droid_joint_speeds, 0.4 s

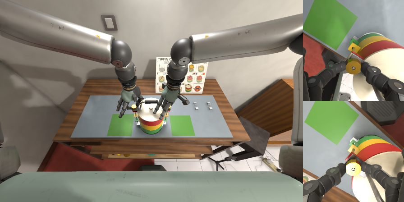R joints 115 26 -112 116 -71 16 46, 459 -95 232, 0 0 -100, -68 73 1, 20, tips 0 -20 144, 23 85 142, 0 18 146, -23 84 143. L joints 124 22 -122 117 -60 20 -58, 456 97 232, 0 1 -100, 51 -86 -1, 20, tips 0 20 145, 23 -84 143, 0 -18 146, -23 -86 142. Torso joints 797. Base. Head 0 52. Camera 131 0 697, 61 0 -79, 0 -100 0

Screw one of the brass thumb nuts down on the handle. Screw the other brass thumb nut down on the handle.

[0.01, -0.01, -0.02, 0.00, 0.02, 0.01, -0.29, 0.83, 0.000, -0.028, 0.008, 0.000, 0.008, -0.004, 0.000, 0.042, 0.015, 0.000, -0.006, 0.005, -0.02, 0.01, 0.03, 0.00, -0.04, -0.02, 0.27, 0.83, 0.000, 0.030, 0.010, 0.000, -0.006, -0.002, 0.000, -0.043, 0.017, 0.000, 0.000, 0.001, 0.000, 0.000, 0.000, 0.000, 0.00, 0.00]
